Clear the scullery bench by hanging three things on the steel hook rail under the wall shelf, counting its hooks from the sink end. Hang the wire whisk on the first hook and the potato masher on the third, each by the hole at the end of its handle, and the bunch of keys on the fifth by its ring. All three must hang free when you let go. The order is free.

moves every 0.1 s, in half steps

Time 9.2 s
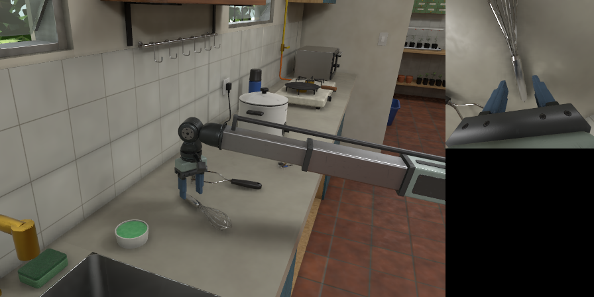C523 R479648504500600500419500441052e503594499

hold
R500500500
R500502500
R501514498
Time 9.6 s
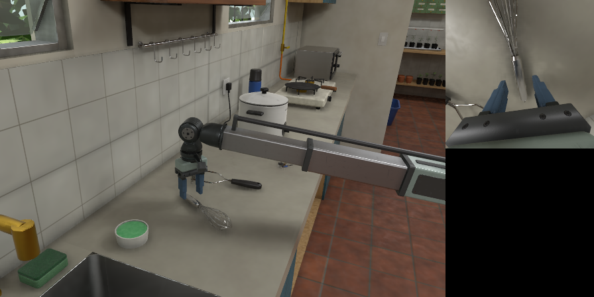C523 R479649504500600500419500441052e503594499

R499528497
R499532497
R501530498
R501518498
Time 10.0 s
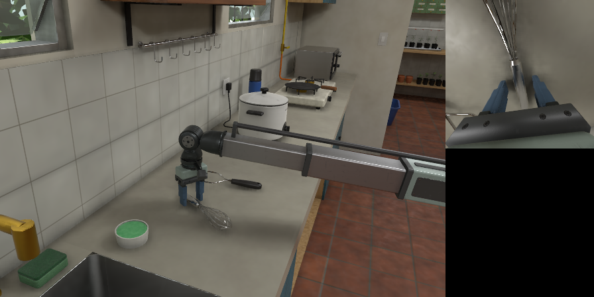C523 R479655503500600500419500441052e504600498

R500506500
hold
R500500500500500500460
R500500500500500500460
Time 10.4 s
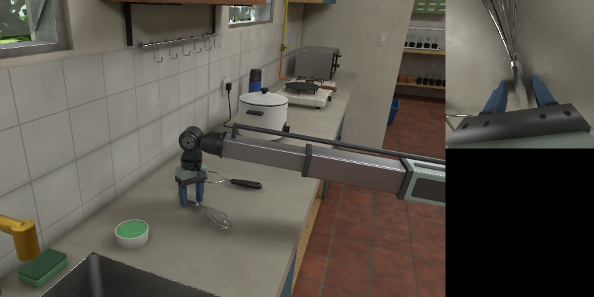C523 R479656503500600500419500441052e504600498

R500500500500500500460
hold
R500500500500500500460
R500500500500500500466
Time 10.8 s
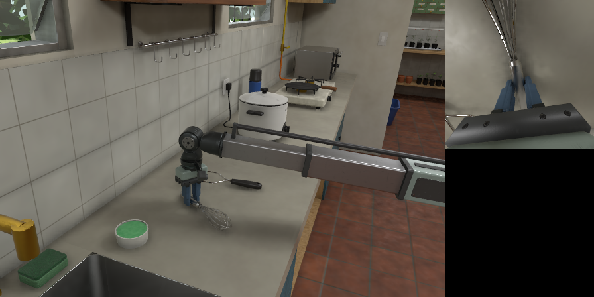C523 R479656503500600500419500441024e504600498

hold
hold
hold
hold
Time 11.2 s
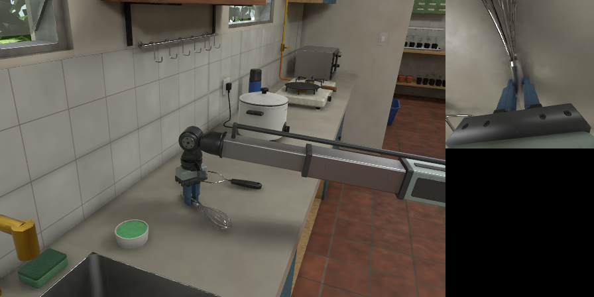C523 R479656503500600500419500441019e504600498

R501476503496500502500
R501450506493498507500
R502424511485496512500
R502408516477494516500
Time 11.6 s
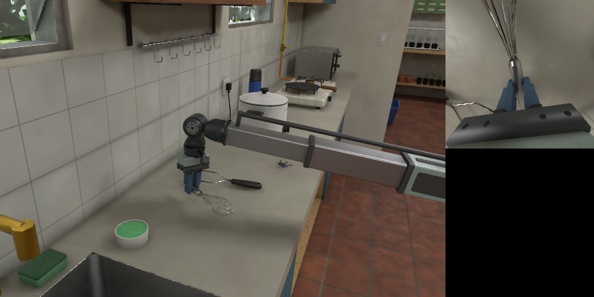C523 R479646505495600494420492440019e506592503

R503400521473492518500
R505400525473490518500
R504402527475490519500
R503398528477492520500
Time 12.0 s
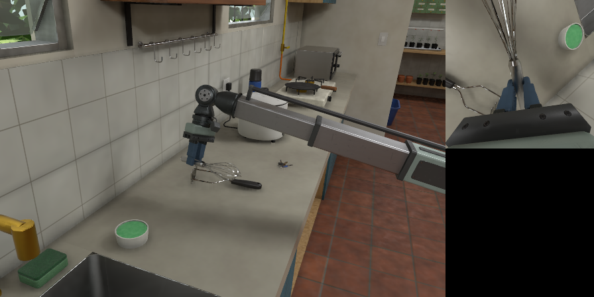C523 R480621511480594471428466439019e514574518

R501402530477492520500
R501404530477490520500
R499400533478490521500
R499402533480490523500
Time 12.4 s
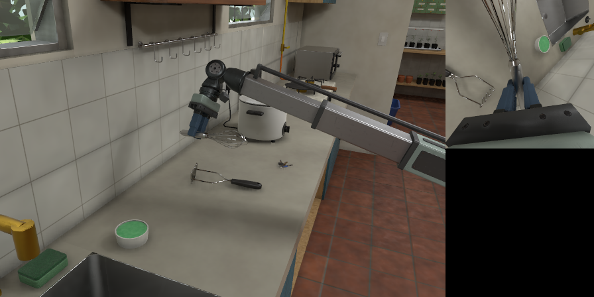C523 R480599518469584455440446442019e520560533

R498400535479490524500
R497400537479488524500
R495402535479488524500
R493400539479488524500
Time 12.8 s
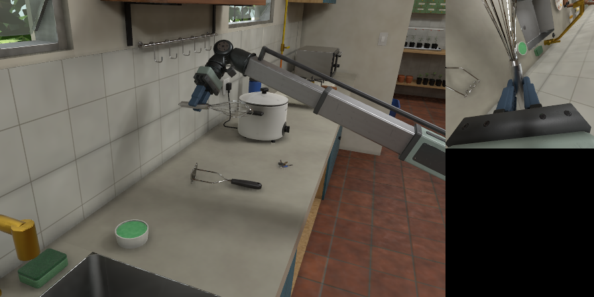C523 R479577526459568439457427447019e524547548

R489404538480488525500
R487404540479488527500
R483410539479488527500
R476414542480486525500
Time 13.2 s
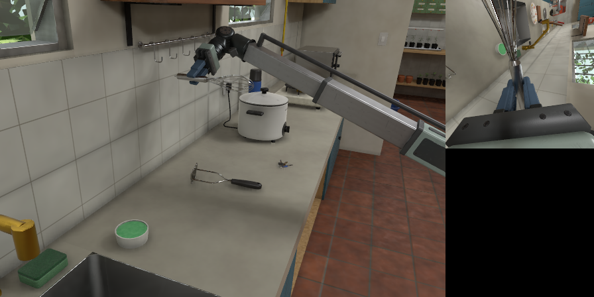C523 R476556534454549426478413456019e524537563

R468422541479486524500
R463434540479488524500
R459456532483490518500
R460476526489494509500
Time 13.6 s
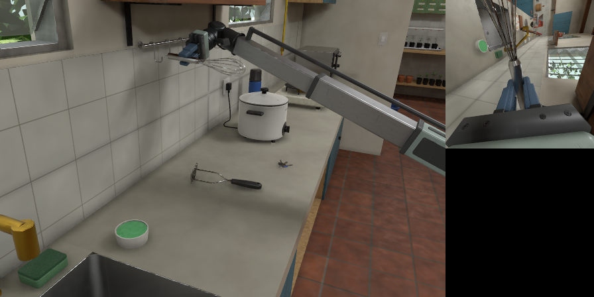C523 R467544542455531416495406467019e515534577

R477490513495498504500
R492498504
hold
hold
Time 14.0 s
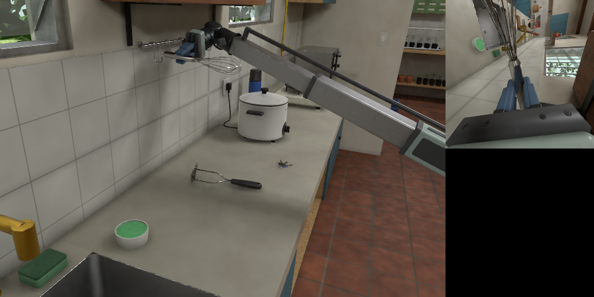C523 R465543544455530416496405468019e512534580

hold
R497502501
R493504503
R493506503
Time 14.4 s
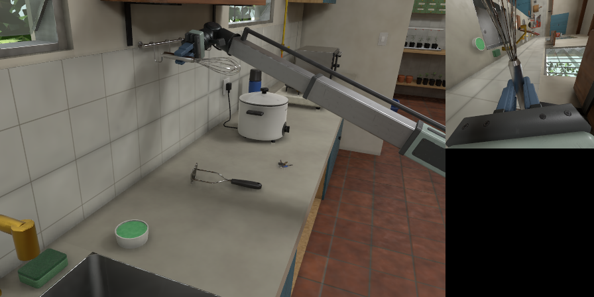C523 R465544544455530416496405468019e511534580

R495508504498500499500
R496508502
R499508502
R500508500
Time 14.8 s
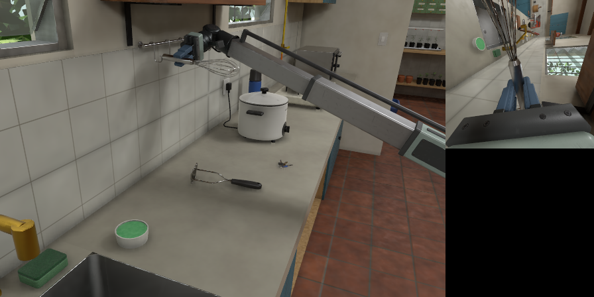C523 R464546544455530416495405469019e510536581

R500510500
R500510500
R500510500
hold
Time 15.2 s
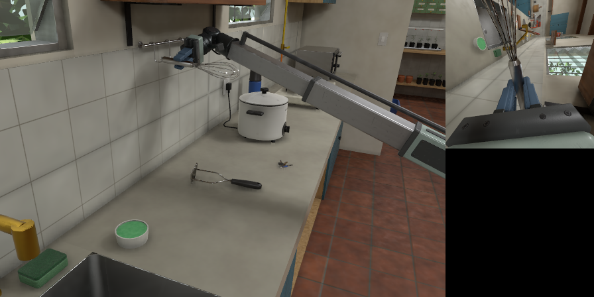C523 R464548544455530416495405469019e510538581

hold
hold
R497506501503500507500
R497512501505500513500
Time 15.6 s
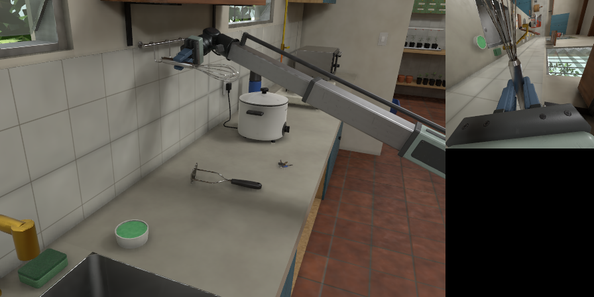C523 R464549544454529416499405467019e510539580

R497516501507502514500
R497516501508502517500
R494516501508502520500
R494516501510502521500
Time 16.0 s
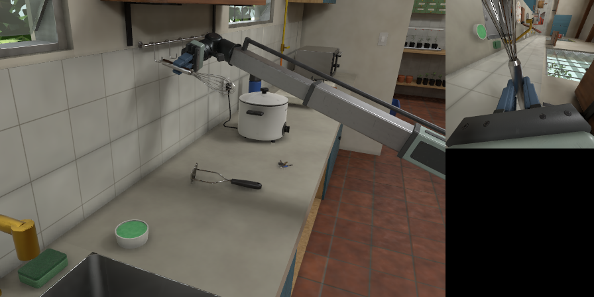C523 R463552544449528419512408462019e512543579

R494514501510502521500
R493514503510502524500
R491516503511502527500
R491516503513502528500
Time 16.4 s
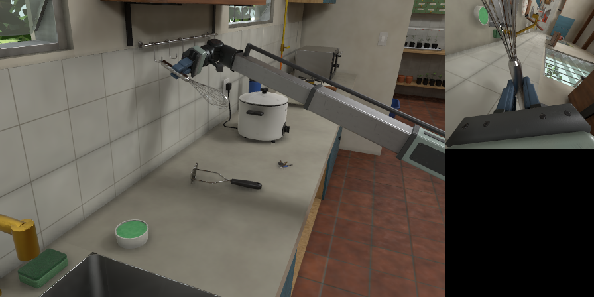C523 R461555545443524421526415455019e514548578

R488518504513504531500
R488518504515504532500
R487518505515504532500
R486514507515504532500
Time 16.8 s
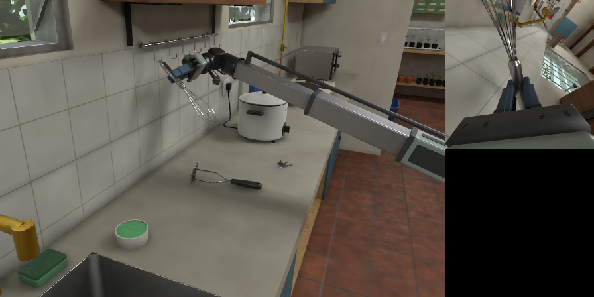C523 R458560546435517426545431444019e516555577

R484512506516502530500
R484512506516502530500
R483514508515504532500
R483512508515504532500
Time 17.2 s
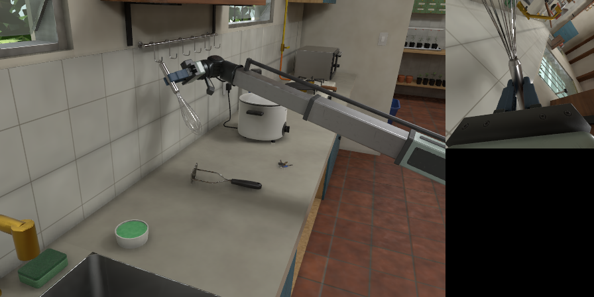C523 R455562547431511428557448437019e515562576

R480510508516502530500
R479508510518502531500
R478508511518504531500
R479506510516504530500
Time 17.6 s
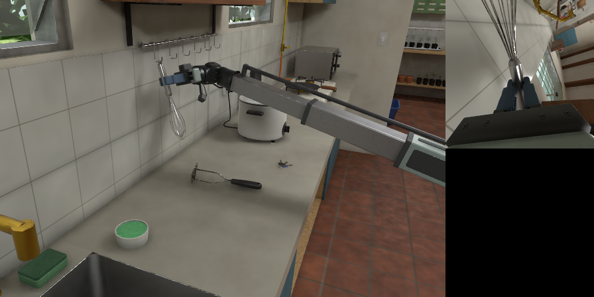C523 R450564550427502431566474429019e513567577

R479506510514502529500
R481504511514502526500
R482502509513502521500
R487502505509502516523
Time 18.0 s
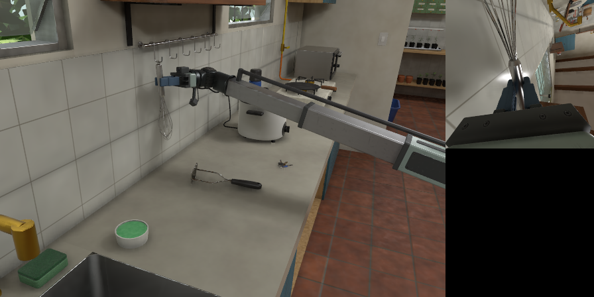C523 R446565552427496432568493427019e509572578

hold
R499502502501500503500
R500500500
hold
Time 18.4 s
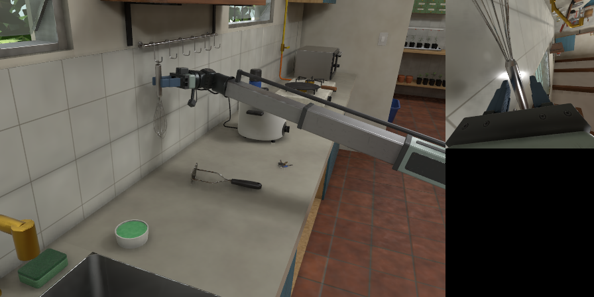C523 R445565552427494432568496427042e508573579

hold
hold
hold
hold
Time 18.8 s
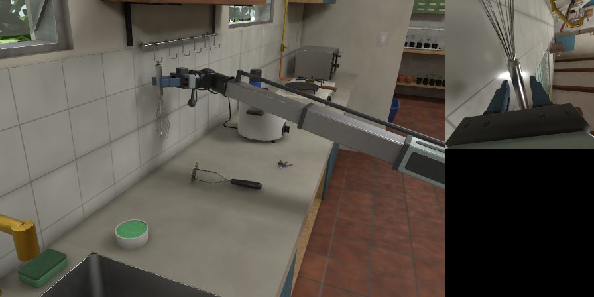C523 R445565552427494432568496427042e508573579

hold
hold
hold
hold
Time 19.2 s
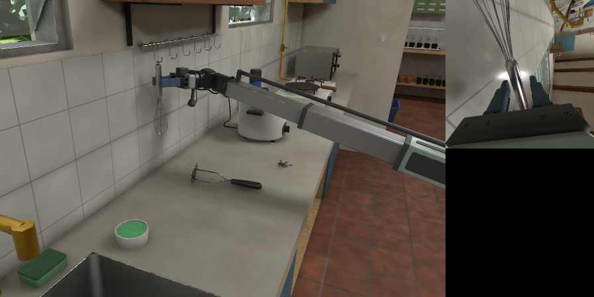C523 R445565552427494432568496427042e508573579

hold
hold
R520504516503502499525
R545508533508506498500
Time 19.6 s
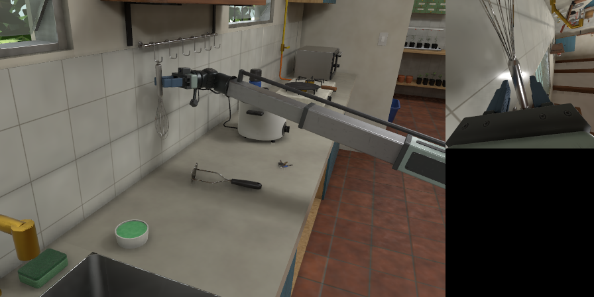C523 R448566555426496433567497426042e510573580

R570516540518506495500
R586526544528506490500
R594532540533506486500
R596536536533506486500
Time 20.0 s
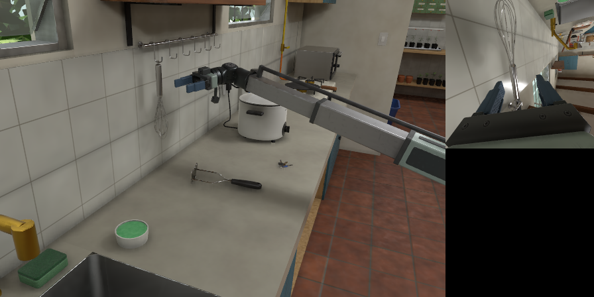C523 R467572563423515438564508423067e529569585

R594538530532504485500
R597542532533504484500
R597544527534504482500
R596544526532504481500
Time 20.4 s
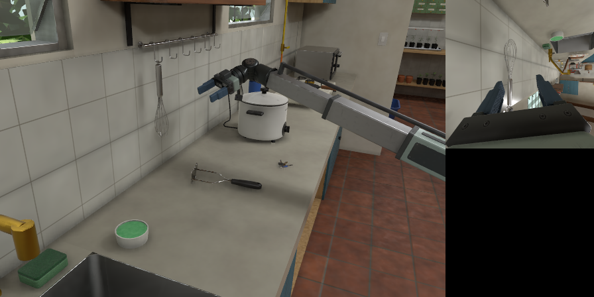C523 R486580569424536446563518424067e548565586

R596546522531504480500
R596550522529504479500
R595550521529504479500
R596552519528504476500
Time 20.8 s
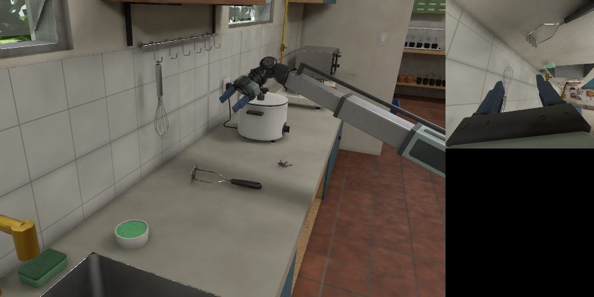C523 R510592575431561461564526428067e566564583

R596554519527504475500
R593556520527502475500
R594560518525502474500
R591562516524502472500
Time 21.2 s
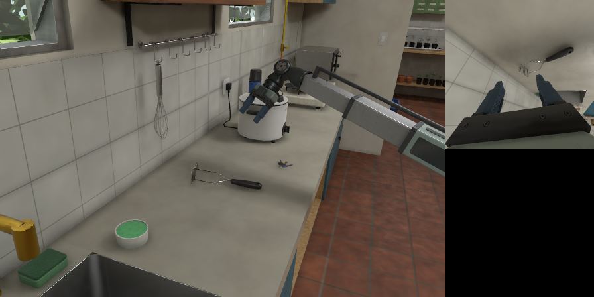C523 R528603578442577474567527431067e579565578

R592566514523502470500
R589568515521502469500
R586570512519502469500
R583574513517502468500
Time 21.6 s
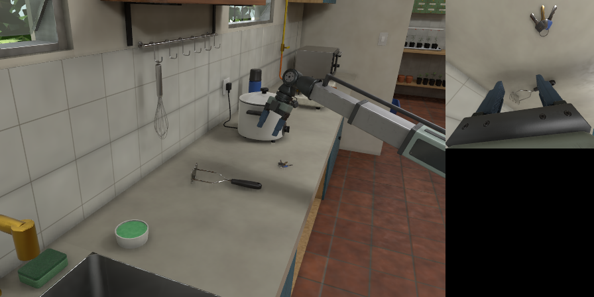C523 R550620582464593490572521434067e588572572

R577576511516500465500
R568580510514500466500
R559588506511498466500
R550592505509498465500
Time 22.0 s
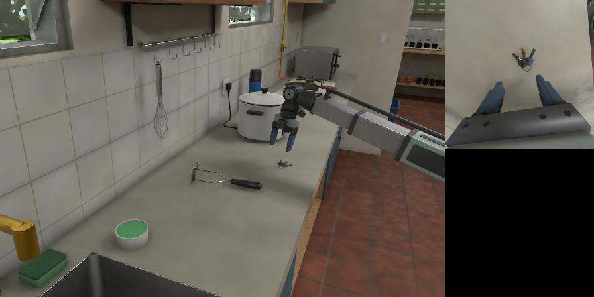C523 R565639584489599499577508436067e590584569

R532582502506498473500
R517564500500498483500
R507536500
R502512501499500497500
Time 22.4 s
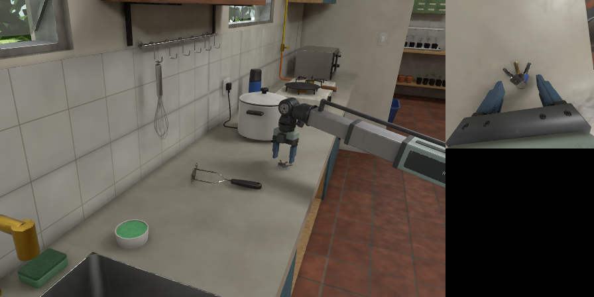C523 R568650584500600500578500437067e587596568

hold
hold
R500500500
R500506500
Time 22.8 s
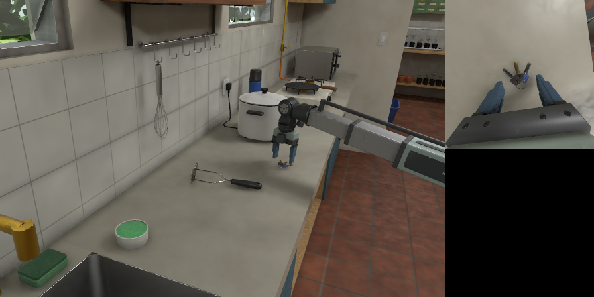C523 R568650584500600500578500437067e587596568

R500510500502498501500
R500510500
R500510500
R500510500502500501500
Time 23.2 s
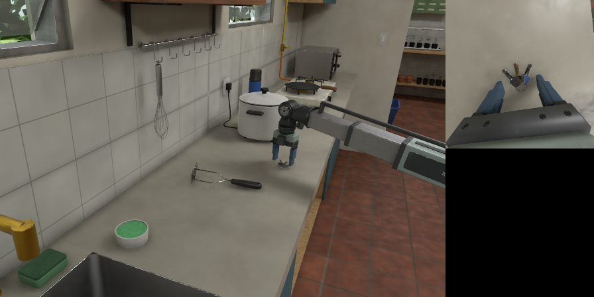C523 R568653584500600501578501438067e587598568

R500510500
R500510500
R500510500
R500508500498500499500
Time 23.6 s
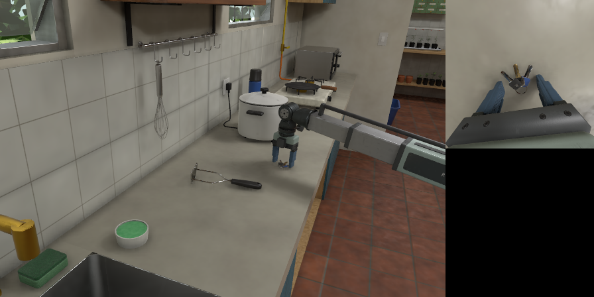C523 R568655584499600501578501438067e588600567

R500508500
R500510500
R500510500498500499500
R500508500
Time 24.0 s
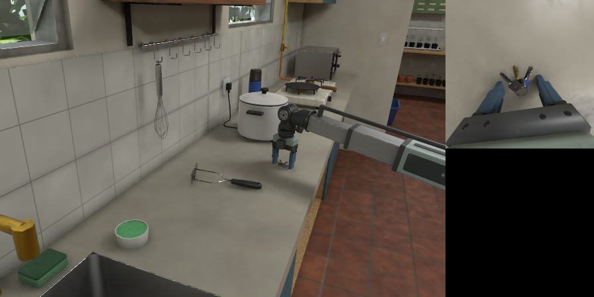C523 R568657584500600500578500438067e587602568

R500500500500500500500
hold
hold
hold
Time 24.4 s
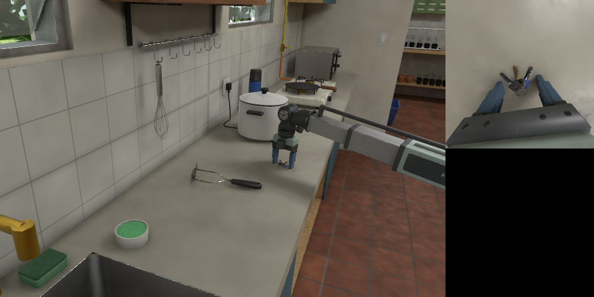C523 R568657584500600500578500438067e587602568

hold
hold
R500500500500500500460
R500500500500500500460
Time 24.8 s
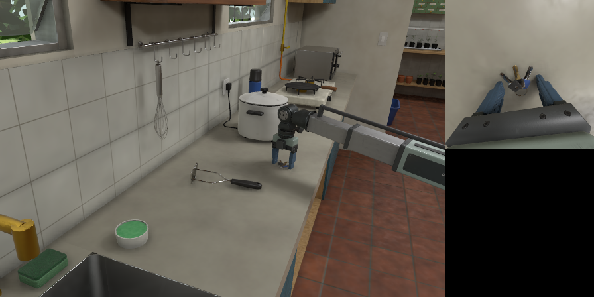C523 R568657584500600500578500438067e587602568

R500500500500500500460
hold
R500500500498500499460
R500500500498500499460
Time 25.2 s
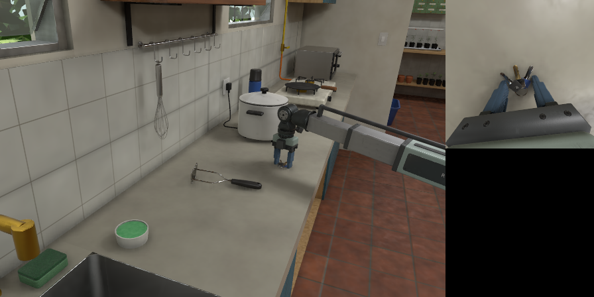C523 R568657584501600499578499438050e587602568

R500500500500500500490
R500500500500500500490
R500500500500500500490
hold
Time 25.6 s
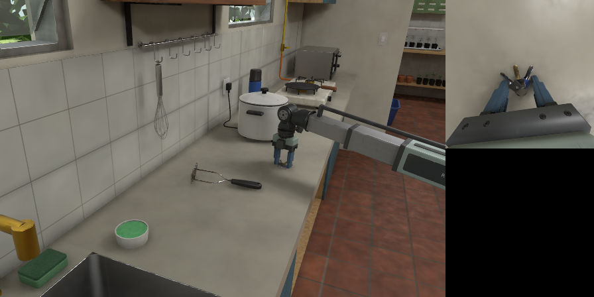C523 R568657584500600500578499438049e587602568

hold
hold
hold
R495480504502502504500
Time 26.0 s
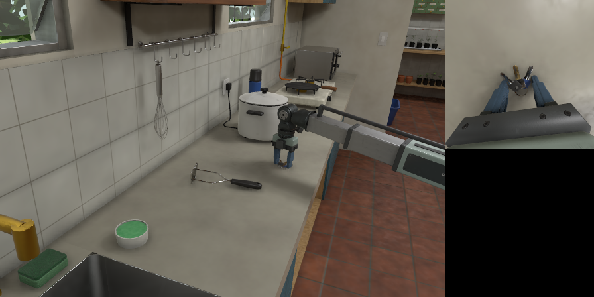C523 R568656584500600500578500438049e587602568

R490456508506508509500
R482436517508516513500
R474426524509524518500
R468422529510526521500
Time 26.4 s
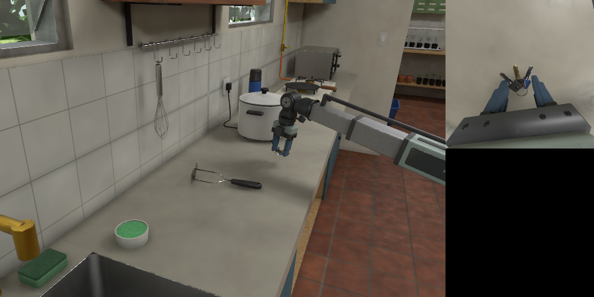C523 R564642588489599507568512428049e588591568

R464420531510528521500
R459418535507528522500
R457416539506528523500
R457416539504528522500
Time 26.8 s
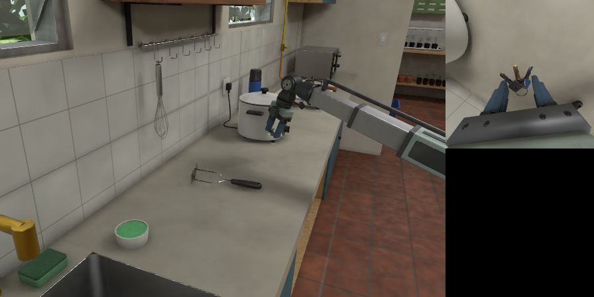C523 R555623596475596516548526416049e587576571

R457416539504526522500
R455416542503526524500
R452416542500526524500
R449416543500526524500
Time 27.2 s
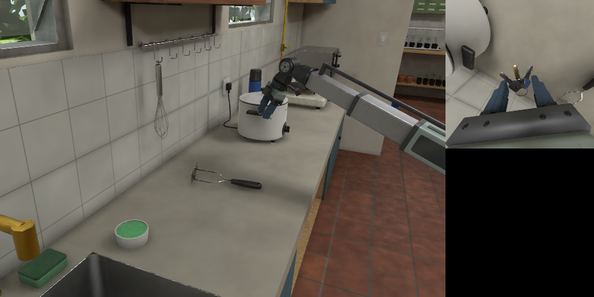C523 R544604605463590523524534409049e584562575

R451414544500526524500
R448416545498526525500
R448416545498524525500
R445418545496524524500
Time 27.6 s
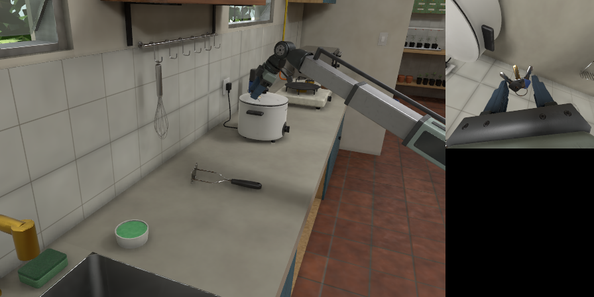C523 R533586615452582530500534406049e579549581

R445418545495524525500
R445422545495522525500
R444422544492522526500
R441422544492522526500
